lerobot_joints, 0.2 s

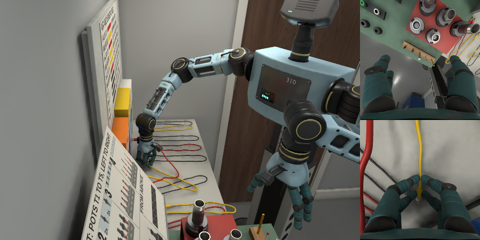R joints 56 62 -92 80 80 -56 2, 439 -395 830, -1 2 -100, 95 32 0, 0, tips 19 -7 132, 19 9 132, -19 10 131, -19 -14 131. L joints 80 56 -63 102 -92 109 -46, 471 270 1175, 0 0 -100, 0 -100 0, 112, tips 19 66 131, 19 -66 131, -19 -66 131, -19 66 131. Torso joints 825. Base. Camera 952 484 1646, -54 -68 -49, -80 60 5
{"right_j1.pos": 55.8, "right_j2.pos": 62.1, "right_j3.pos": -91.7, "right_j4.pos": 80.0, "right_j5.pos": 79.5, "right_j6.pos": -55.8, "right_j7.pos": 2.4, "right_grip.pos": 0, "right_thumb_x.pos": 18.9, "right_thumb_y.pos": -7.0, "right_thumb_z.pos": 132.0, "right_index_x.pos": 18.6, "right_index_y.pos": 9.4, "right_index_z.pos": 131.9, "right_middle_x.pos": -18.6, "right_middle_y.pos": 9.7, "right_middle_z.pos": 131.1, "right_ring_x.pos": -18.6, "right_ring_y.pos": -13.5, "right_ring_z.pos": 130.8, "left_j1.pos": 80.2, "left_j2.pos": 56.3, "left_j3.pos": -63.1, "left_j4.pos": 102.0, "left_j5.pos": -91.5, "left_j6.pos": 109.3, "left_j7.pos": -45.8, "left_grip.pos": 100, "left_thumb_x.pos": 18.6, "left_thumb_y.pos": 66.1, "left_thumb_z.pos": 131.0, "left_index_x.pos": 18.6, "left_index_y.pos": -66.1, "left_index_z.pos": 131.0, "left_middle_x.pos": -18.6, "left_middle_y.pos": -66.1, "left_middle_z.pos": 131.0, "left_ring_x.pos": -18.6, "left_ring_y.pos": 66.1, "left_ring_z.pos": 131.0, "t1.pos": 824.9, "forward.pos": 0.0, "left.pos": 0.0, "turn_left.pos": 0.0}

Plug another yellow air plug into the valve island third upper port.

{"right_j1.pos": 54.4, "right_j2.pos": 60.3, "right_j3.pos": -91.8, "right_j4.pos": 77.3, "right_j5.pos": 79.6, "right_j6.pos": -54.2, "right_j7.pos": 1.6, "right_grip.pos": 0, "right_thumb_x.pos": 18.9, "right_thumb_y.pos": -2.0, "right_thumb_z.pos": 127.5, "right_index_x.pos": 18.6, "right_index_y.pos": -0.5, "right_index_z.pos": 125.4, "right_middle_x.pos": -18.6, "right_middle_y.pos": 1.2, "right_middle_z.pos": 125.6, "right_ring_x.pos": -18.6, "right_ring_y.pos": -4.0, "right_ring_z.pos": 125.8, "left_j1.pos": 80.2, "left_j2.pos": 56.3, "left_j3.pos": -63.1, "left_j4.pos": 102.0, "left_j5.pos": -91.5, "left_j6.pos": 109.3, "left_j7.pos": -45.8, "left_grip.pos": 100, "left_thumb_x.pos": 18.6, "left_thumb_y.pos": 66.1, "left_thumb_z.pos": 131.0, "left_index_x.pos": 18.6, "left_index_y.pos": -66.1, "left_index_z.pos": 131.0, "left_middle_x.pos": -18.6, "left_middle_y.pos": -66.1, "left_middle_z.pos": 131.0, "left_ring_x.pos": -18.6, "left_ring_y.pos": 66.2, "left_ring_z.pos": 131.0, "t1.pos": 824.9, "forward.pos": 0.0, "left.pos": 0.0, "turn_left.pos": 0.0}
